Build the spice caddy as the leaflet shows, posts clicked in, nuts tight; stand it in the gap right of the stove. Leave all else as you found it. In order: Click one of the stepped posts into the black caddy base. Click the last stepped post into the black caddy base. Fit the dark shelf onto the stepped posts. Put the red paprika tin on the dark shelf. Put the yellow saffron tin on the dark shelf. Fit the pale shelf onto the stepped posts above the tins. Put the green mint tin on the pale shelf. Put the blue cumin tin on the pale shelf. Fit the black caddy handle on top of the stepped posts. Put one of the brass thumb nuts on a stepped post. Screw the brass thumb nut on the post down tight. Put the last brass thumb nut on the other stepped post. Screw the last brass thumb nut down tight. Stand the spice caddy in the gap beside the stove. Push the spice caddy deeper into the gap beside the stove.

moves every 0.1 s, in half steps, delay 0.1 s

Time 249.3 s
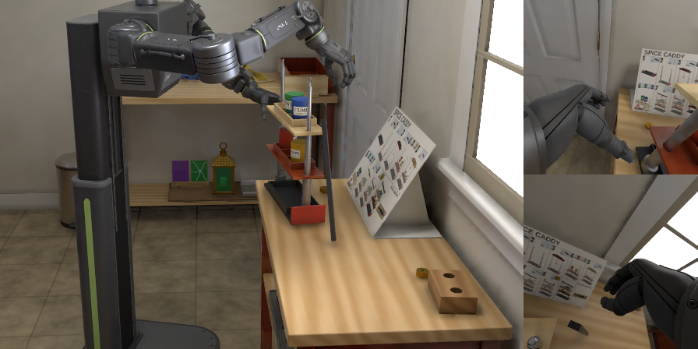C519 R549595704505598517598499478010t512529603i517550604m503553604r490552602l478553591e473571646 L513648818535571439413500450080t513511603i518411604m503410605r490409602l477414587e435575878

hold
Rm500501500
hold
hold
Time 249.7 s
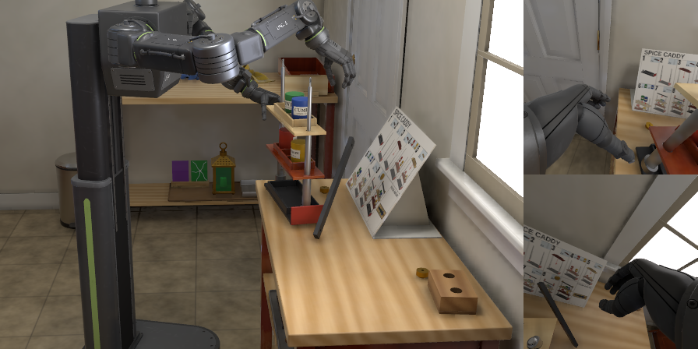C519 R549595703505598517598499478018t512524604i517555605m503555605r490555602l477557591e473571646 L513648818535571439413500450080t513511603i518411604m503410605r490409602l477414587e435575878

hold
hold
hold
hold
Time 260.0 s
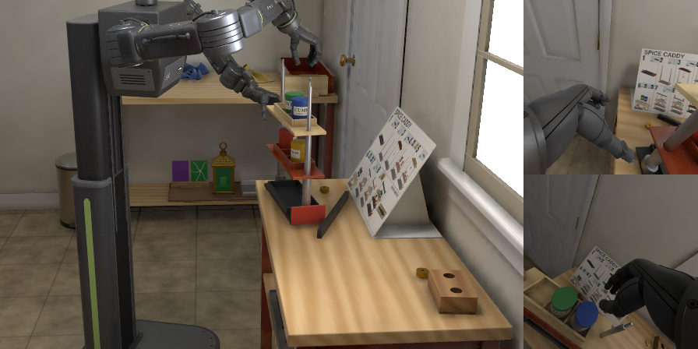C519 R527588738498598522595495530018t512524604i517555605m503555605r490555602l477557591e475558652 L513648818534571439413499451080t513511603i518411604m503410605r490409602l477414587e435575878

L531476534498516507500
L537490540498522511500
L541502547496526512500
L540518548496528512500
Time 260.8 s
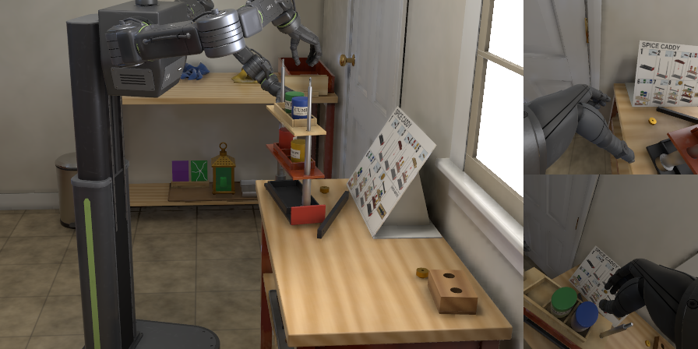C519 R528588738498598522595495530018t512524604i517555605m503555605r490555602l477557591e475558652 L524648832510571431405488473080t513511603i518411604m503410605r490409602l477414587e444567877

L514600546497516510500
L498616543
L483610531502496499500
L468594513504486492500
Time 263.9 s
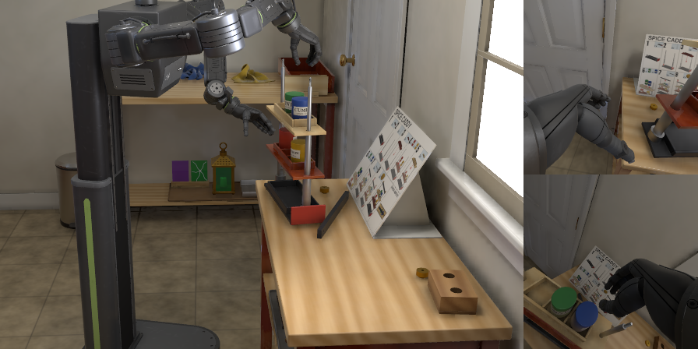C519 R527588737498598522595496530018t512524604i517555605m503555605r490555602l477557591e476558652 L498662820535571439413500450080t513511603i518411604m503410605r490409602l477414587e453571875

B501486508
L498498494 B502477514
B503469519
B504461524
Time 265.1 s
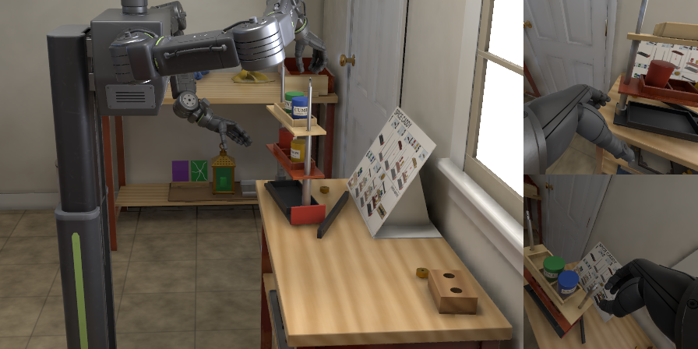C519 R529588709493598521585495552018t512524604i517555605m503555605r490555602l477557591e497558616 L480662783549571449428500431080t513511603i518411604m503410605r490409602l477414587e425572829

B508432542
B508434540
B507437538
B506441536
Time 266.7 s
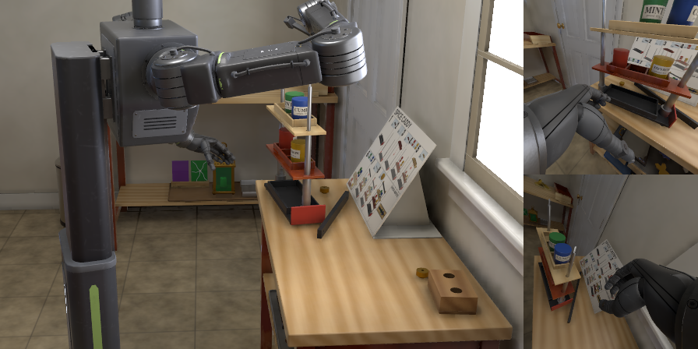C519 R538588682487598518569496573018t512524604i517555605m503555605r490555602l477557591e535558581 L472663739561571464449500414080t513511603i518411604m503410605r490409602l477414587e406572765

hold
hold
hold
hold
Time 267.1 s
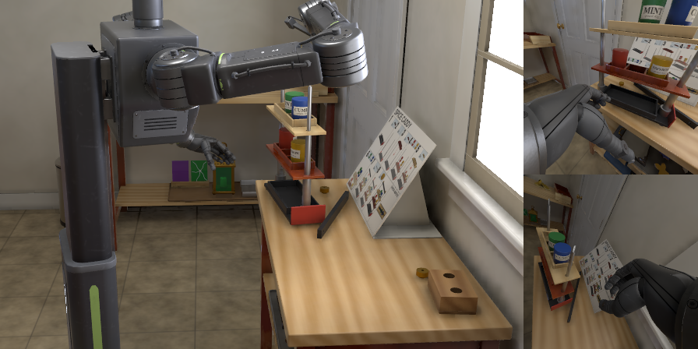C519 R538588681487598518569495573018t512524604i517555605m503555605r490555602l477557591e535558581 L472663739560571464449500414080t513511603i518411604m503410605r490409602l477414587e406572765

hold
hold
hold
hold
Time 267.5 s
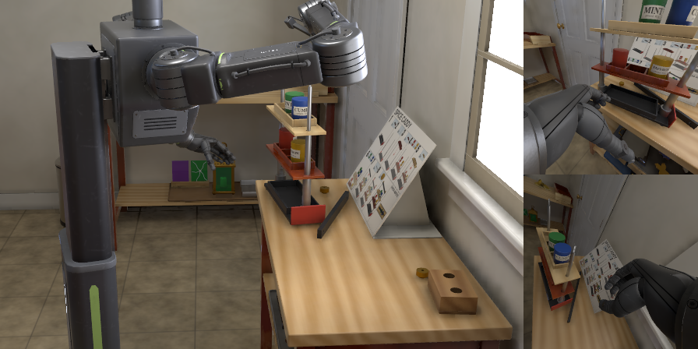C519 R538588681487598518569495573018t512524604i517555605m503555605r490555602l477557591e535558581 L472663739560571464449500414080t513511603i518411604m503410605r490409602l477414587e406572765

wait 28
R500502494
R506516485502502499500t500494500i500506500m500506500r500506500l500506500
R513536476504504501500t500491500i500509500m500509500r500509500l500509500
R519554470509510501500
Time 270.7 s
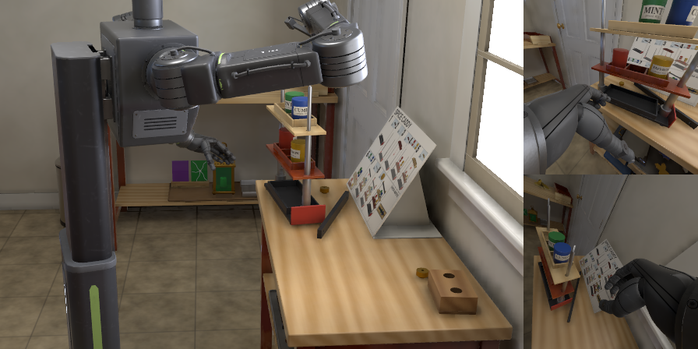C519 R539590680488597519569495572024t512521604i517558606m503558605r490559602l477560591e535560579 L472663739560571464449500414080t513511603i518411604m503410605r490409602l477414587e406572765

R523570467512516504500
R523592469519524506500
R522612471523532507500
R517626482526536508500e492592469
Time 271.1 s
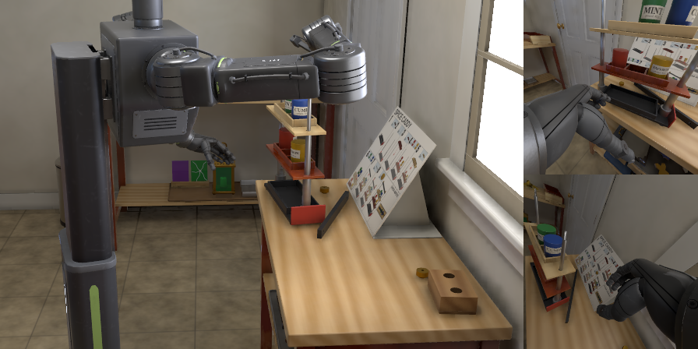C519 R542600676487596526574492566036t512515604i517564606m503564605r490564602l477566591e534567573 L472663739560571464449500414080t513511603i518411604m503410605r490409602l477414587e406572765

R509632490529540509500e489598480
R503634501527540510500
R498636511525542511500
R492636520521542512500
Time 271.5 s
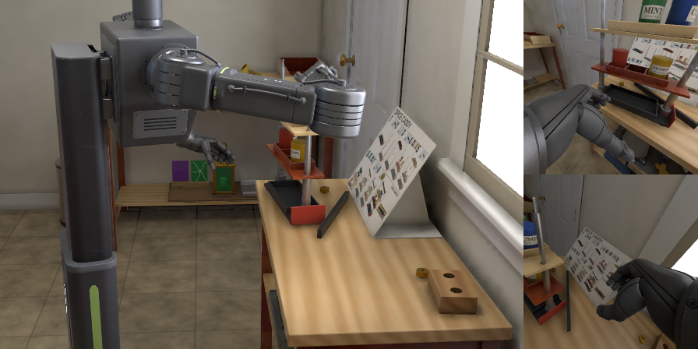C519 R545621675490590542588488547036t512515604i517564606m503564605r490564602l477566591e533583569 L472663739560571464449500414080t513511603i518411604m503410605r490409602l477414587e406572765

R488636527518544511500
R484634535514544510500e469614559
R481634543512546511500e464608574
R481632549508548510500e458602588
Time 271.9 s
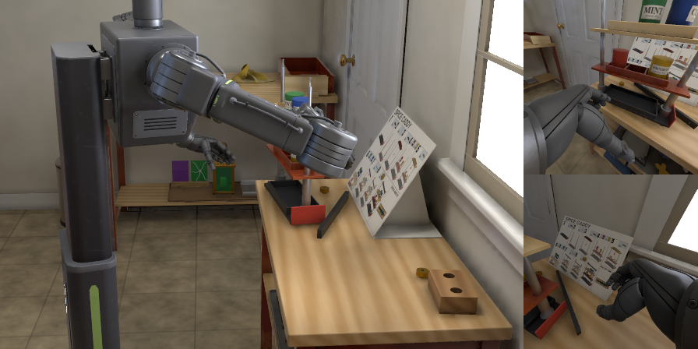C519 R544644680495584553597491523036t512515604i517564606m503564605r490564602l477566591e529603575 L472663739560571464449500414080t513511603i518411604m503410605r490409602l477414587e406572765

R480628553505550509500e451596597
R481622555503550508500e445586605
R483614555500548506500
R488598546500540506500
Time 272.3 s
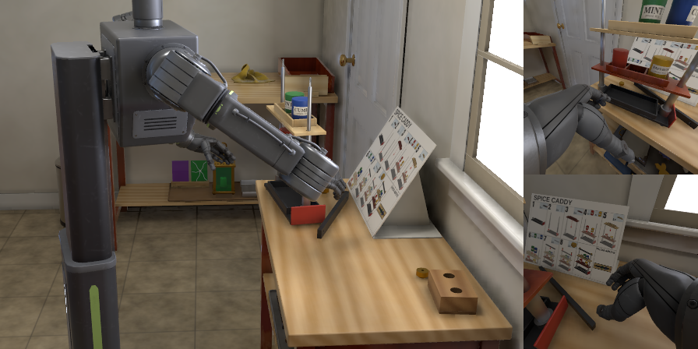C519 R541668690507582556600497492036t512515604i517564606m503564605r490564602l477566591e519622594 L472663739560571464449500414080t513511603i518411604m503410605r490409602l477414587e406572765

R493580536501532504500
R499562528501524504500
R501548521503518501500
R501530515503512501500
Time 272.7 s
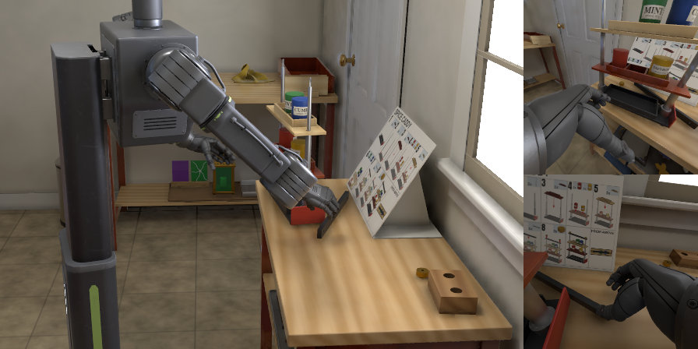C519 R540680696514582555597499476036t512515604i517564606m503564605r490564602l477566591e512627603 L472663739560571464449500414080t513511603i518411604m503410605r490409602l477414587e406572765

hold
hold
R499500498
hold
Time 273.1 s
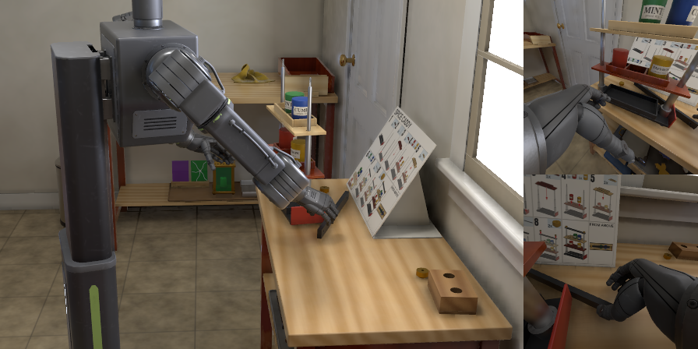C519 R540684698516582555596500471036t512515604i517564606m503564605r490564602l477566591e509629607 L472663739560571464449500414080t513511603i518411604m503410605r490409602l477414587e406572765

hold
hold
hold
R501498497
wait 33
R504516505e498496518
R506534513
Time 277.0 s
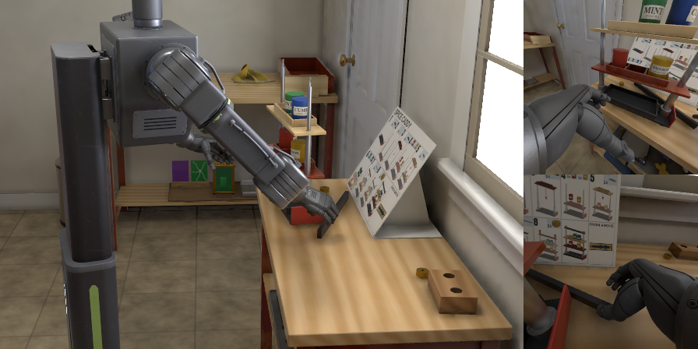C519 R541684698516582555596500471036t512515604i517564606m503564605r490564602l477566591e509629608 L472663739560571464449500414080t513511603i518411604m503410605r490409602l477414587e406572765

R508542516499500498500
R506540517
R505532513
R503526509
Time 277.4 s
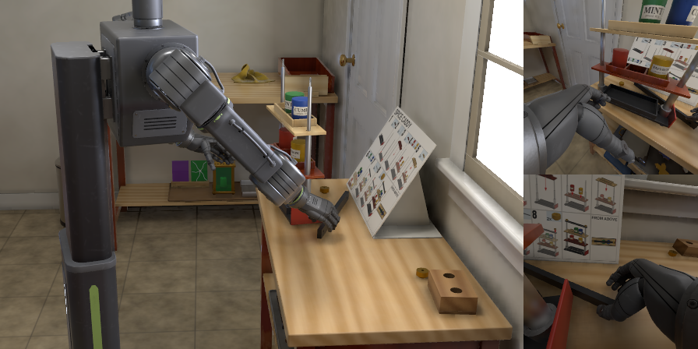C519 R542691700517582555596500471036t512515604i517564606m503564605r490564602l477566591e507629612 L472663739560571464449500414080t513511603i518411604m503410605r490409602l477414587e406572765

hold
hold
hold
R497500499
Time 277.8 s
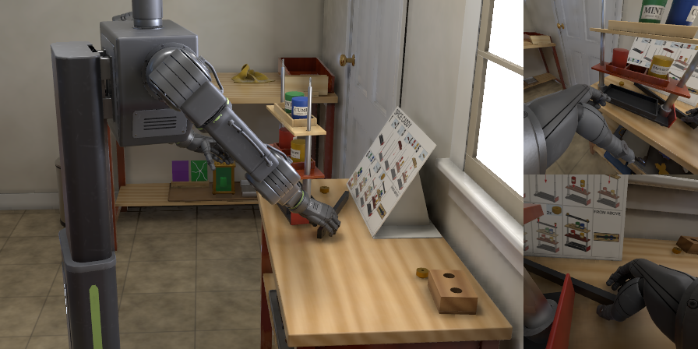C519 R543694702517582555596499471036t512515604i517564606m503564605r490564602l477566591e505630615 L472663739560571464449500414080t513511603i518411604m503410605r490409602l477414587e406572765

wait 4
Rt500502500i500497500m500497500r500497500l500496500
Rt500508500i500492500m500492500r500492500l500491500
Rt500512500i500487500m500488500r500488500l500487500
Rt500511500i500488500m500488500r500487500l500488500
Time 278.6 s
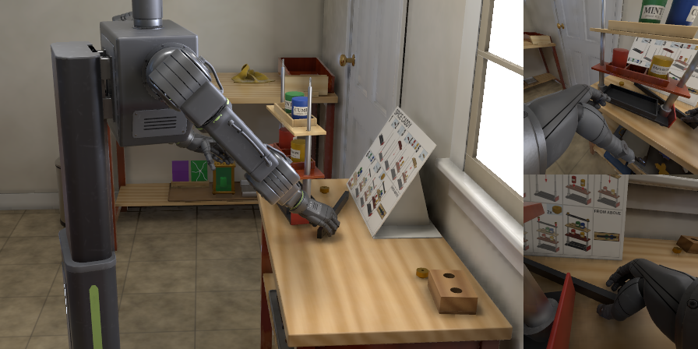C519 R542694702517582555596499471031t512518604i517561606m503561605r490561602l477562591e505630616 L472663739560571464449500414080t513511603i518411604m503410605r490409602l477414587e406572765

Rt500509500i500493500m500494500r500494500l500495500
Rt500503500i500496499m500496499r500496500l500497500
Rt501503499i500496499r500496500l500497500
Rt502516494i500489496m500495498r500493500l500494500
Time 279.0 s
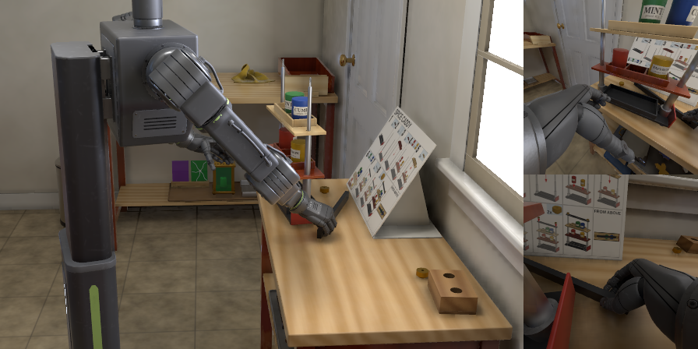C519 R542694702517582555596499471010t512528605i517550606m503550606r490550603l477552591e505630616 L472663739560571464449500414080t513511603i518411604m503410605r490409602l477414587e406572765

Rt504528486i499483493m500492496
R499498498t504531483i499482491m501492496r501494497
Rt503530484i499481491m501492496r501493497l500498500
Ri500479491
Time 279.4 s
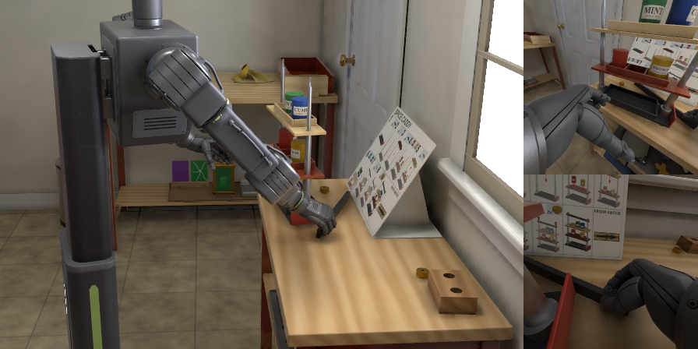C519 R542694702517582555596499471006t514531603i516550605m503548605r490546603l477546592e505630616 L472663739560571464449500414080t513511603i518411604m503410605r490409602l477414587e406572765

Rt502527486i501478490m500491496r500495498
Rt501525488i499480491m500492497l500499500
Rt499521490i499483493m500494497
Rt499518493i499485495m501495498r501496498
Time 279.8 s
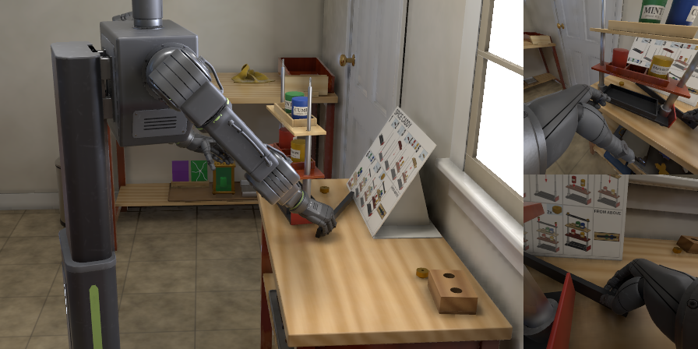C519 R543694702517582555596499471006t515530603i519550606m503548605r489545603l477545592e505630616 L472663739560571464449500414080t513511603i518411604m503410605r490409602l477414587e406572765

Rt498514494i498488495m501496498r501497499
Rt497512496i499489496m500497499
Rt497510497i500491497m500498500r500498499
Ri500491497
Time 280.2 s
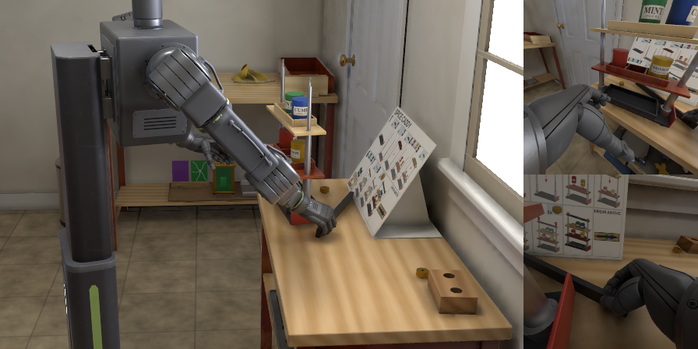C519 R543694702517582555596499471007t514529604i517549606m504548605r490545603l477545592e505630616 L472663739560571464449500414080t513511603i518411604m503410605r490409602l477414587e406572765

hold
Rt498510496i500493497m500499499
Rt498509497i500494498m500500499
Rt498510497
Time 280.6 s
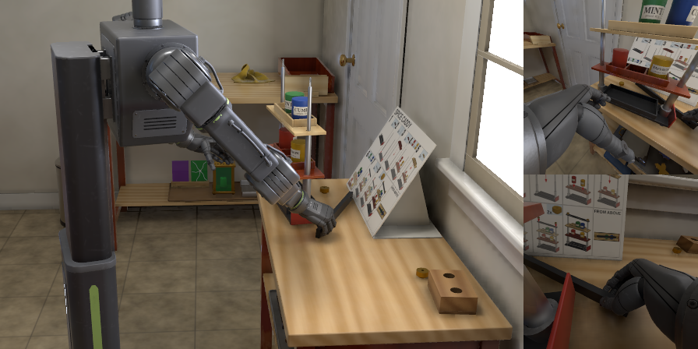C519 R543694702517582555596499471008t513527604i518548605m504548605r489545602l477544592e505630616 L472663739560571464449500414080t513511603i518411604m503410605r490409602l477414587e406572765

Rt499515495i499492497m500499499
Rt500522491i499488495m500496498r501497499
Rt500523491i499487495
Rm500495499l500499500
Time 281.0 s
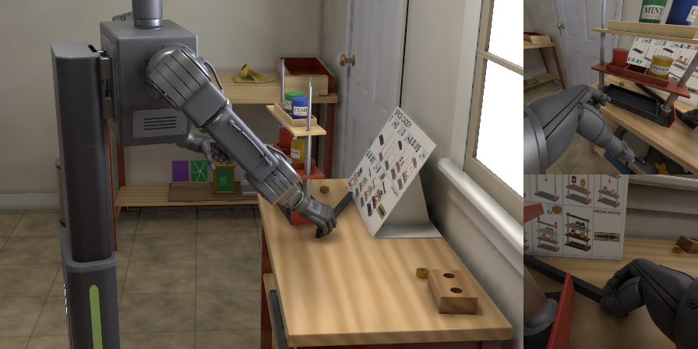C519 R543694702517582555596499471007t513528604i518548605m503548605r489545602l477545592e505630616 L472663739560571464449500414080t513511603i518411604m503410605r490409602l477414587e406572765

R500498483500498500500t500523491i499486495
R503498459500494500500t499520492i499487495m500496499
R507498434500492500500t498516494i499489496m500497499e530500426
R509498415501488502500t497512496i499492497m500499499r500497499l501499500e534498408
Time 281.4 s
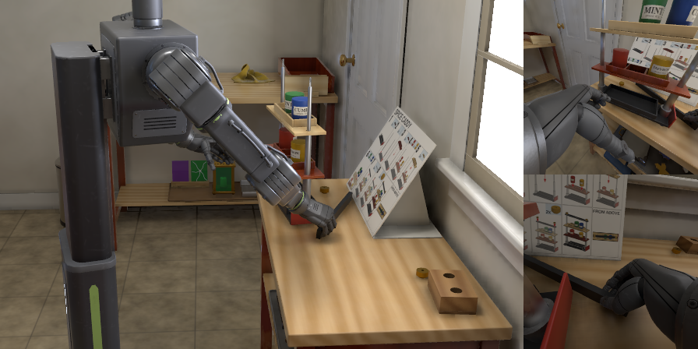C519 R543694700517582555596499472007t513529604i518548606m503547605r490546603l477544592e506630613 L472663739560571464449500414080t513511603i518411604m503410605r490409602l477414587e406572765

R510498406501488502500t497508497i499493497r500498499e533492400
R509498402500486500500t497506498i499495498m501500500e528490397
R509498402500486500500t498505498e523486399
R509498404502486499500t499510497i500495498e519482401
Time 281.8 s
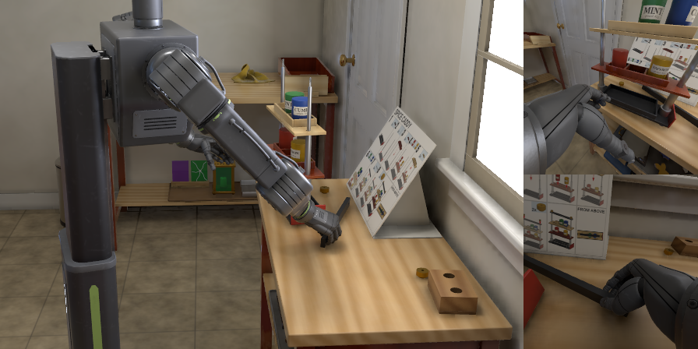C519 R544694686512582556598500478008t512527604i518548605m503548605r489545603l477544592e511629597 L472663739560571464449500414080t513511603i518411604m503410605r490409602l477414587e406572765

R509498404501486496500t500515495i500493497m500497498e512480405
R507498403499486490500t500519493i500491497m500495498e505480410
R504498408496488482500t501521492i499489496r501497499
R499498416495488472500t501522491i499488495m500495498
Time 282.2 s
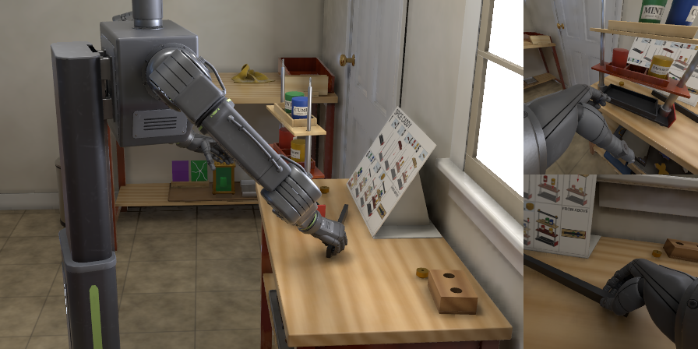C519 R546694670510582556599497486008t512528604i518548605m504547605r489545602l477544592e514626581 L472663739560571464449500414080t513511603i518411604m503410605r490409602l477414587e406572765

R496500425494490464500t500520492i499488495
R493498430495490460500t500518493i500489496m500496498
R493500430496490457500t500516494i500490496r500498499l500499499e477504453
R493500430498490456500t499514495i499491497m500497499e479502457
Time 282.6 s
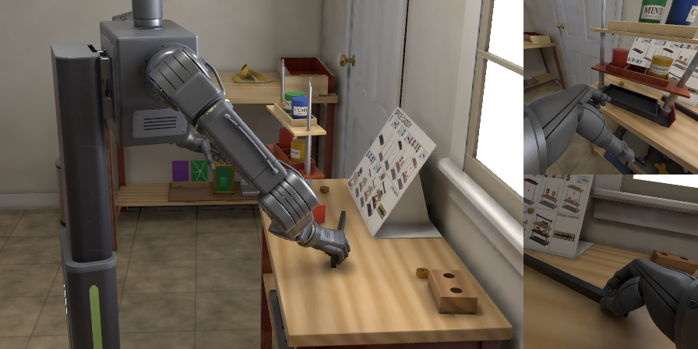C519 R546694657521581555598479493007t512528604i518548605m504547605r490545603l477544592e511626570 L472663739560571464449500414080t513511603i518411604m503410605r490409602l477414587e406572765

R493502430498490458500t499512496i499492497m500498499
R495502430498490458500t499511497i499493498r500499499
R493502435497490461500t499510497l500501500
R494502441498492465500i500494498m500499499
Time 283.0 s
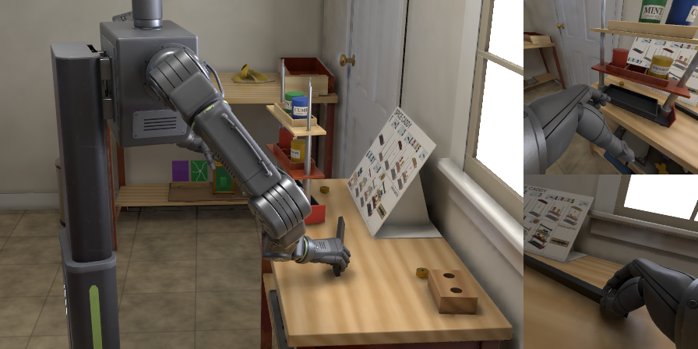C519 R546694645537575555590456499008t512527604i518548606m504547605r490545602l477543591e507626562 L472663739560571464449500414080t513511603i518411604m503410605r490409602l477414587e406572765

R493502456499494473500t498509497r501500500
hold
Rt499512496i499493497m500498499r500499500
Rt500516495i499491497m500497499
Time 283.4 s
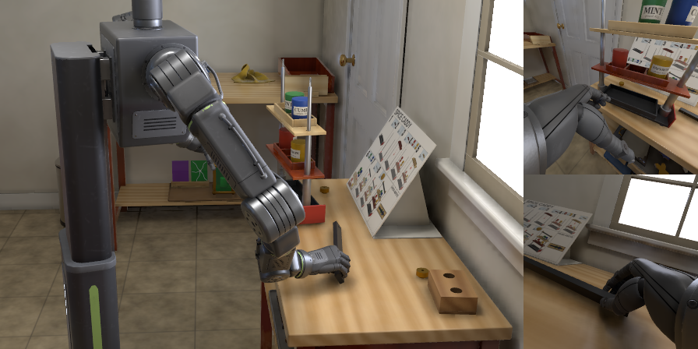C519 R546694637547568556581442503008t512527604i518548606m504548605r490546602l477545591e504627559 L472663739560571464449500414080t513511603i518411604m503410605r490409602l477414587e406572765

Rt501519493i499490496
Rt501520492i499489496m500496498r500497499
Rt501519493
Rt500517494i500489496
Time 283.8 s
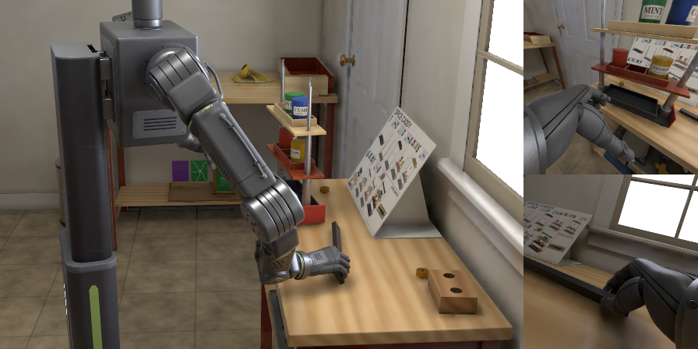C519 R546694637547568556581441503007t512528604i517548606m503548605r490546602l477545591e504627559 L472663739560571464449500414080t513511603i518411604m503410605r490409602l477414587e406572765

Rt500513496i500491497m500497499r500498499
Rt500505499i500497499m500499500r500499500
Rt500500499i499500500m500501500r500501500l500501500
Rt500499500i500501500m500501500r500502500l500502500
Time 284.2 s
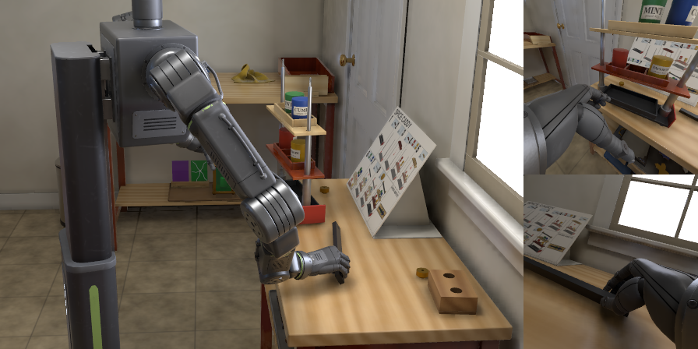C519 R546694637547568556581441503008t512528604i517549606m503548605r489546602l477545591e504627559 L472663739560571464449500414080t513511603i518411604m503410605r490409602l477414587e406572765

Rt500499500i500502500m500502500r500502500l500503500
Rt500498500i500503500m500503500r500503500l500503500
Rt500496500i500506500m500506500r500506500l500506500
Rt500494500i500507500m500507500r500509500l500511500
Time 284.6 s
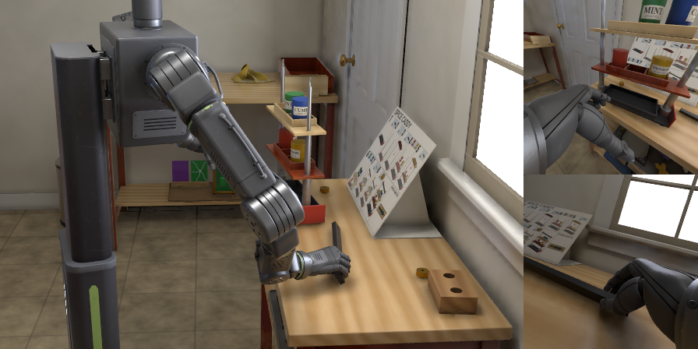C519 R546694637547568556581441503014t512525604i517552606m503551605r489549603l477548591e504627559 L472663739560571464449500414080t513511603i518411604m503410605r490409602l477414587e406572765

Rm500506500r500508500l500510500
Ri501503499l500507500
Rt501499500
Ri501500500
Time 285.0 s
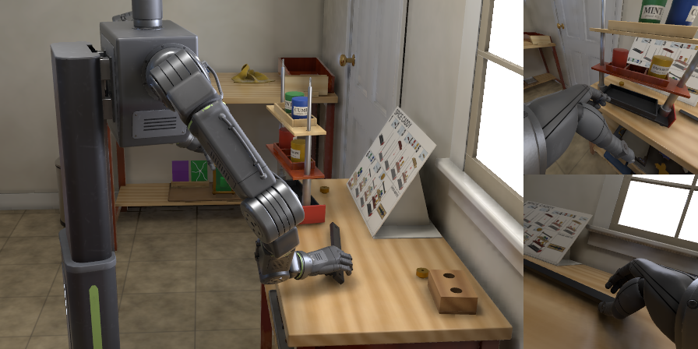C519 R546694637547568556581441503025t512520604i517558606m503557605r489557602l477559591e504627559 L472663739560571464449500414080t513511603i518411604m503410605r490409602l477414587e406572765

hold
R495498498
R489498498
R480496498
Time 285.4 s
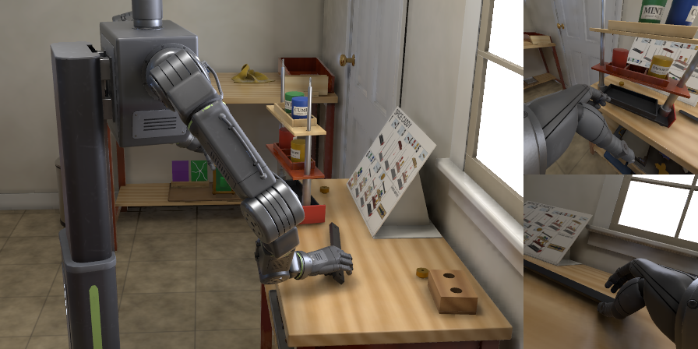C519 R545694637547568556581441503026t512519604i518558606m503558605r489558603l477560591e504627559 L472663739560571464449500414080t513511603i518411604m503410605r490409602l477414587e406572765

R476494498
R478494499t500501500
Rt500502500
hold
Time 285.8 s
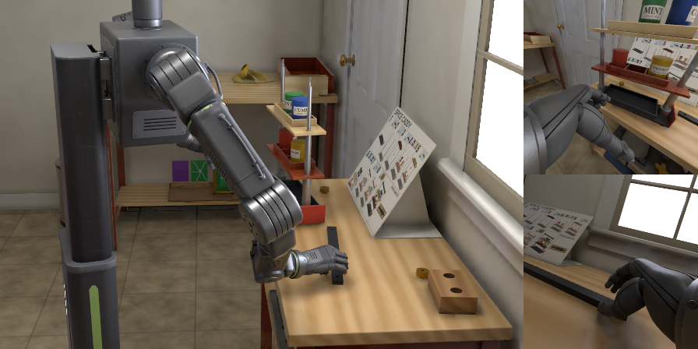C519 R542693637547568556581441503026t513519604i518558606m503558605r489558603l477560591e503627558 L472663739560571464449500414080t513511603i518411604m503410605r490409602l477414587e406572765

hold
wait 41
R499498498 L498500494t500497501i500502501m500501500r500501500l499500500
R497484499 L500512477502504499500t499489501i500508501m500506500r500507500l500506503
R496468499e510482486 L501530453503510501500t499484501i500514501m500512500r500512500l500510505
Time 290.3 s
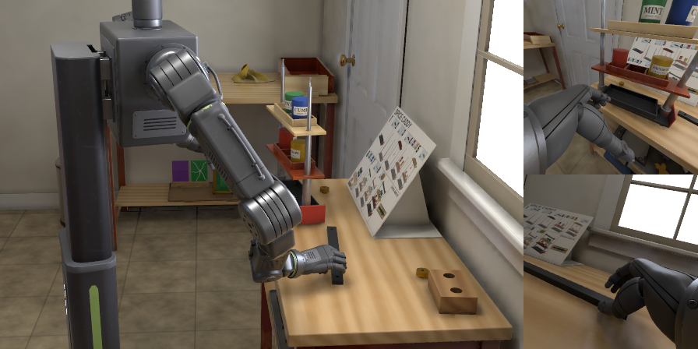C519 R542693637547568556581441503024t513521604i518558606m503558605r489558603l477560591e503627558 L472663739560571464449500414080t513510603i518411604m503411605r490410602l477415587e406572765

R493450498e512474479 L504548427503518501500t500487500i500510500m500511500r500511500l500511503
R492440496 L507562404502526499500t500494500i500505499m500511500r500511500l500504502
R509440489502500506500 L510568393501536497500t500496500i500500499m500505500r500504500l500503500
R530448477504500511500 L512568388499542496500i500503500m500505500r500504500l500501500
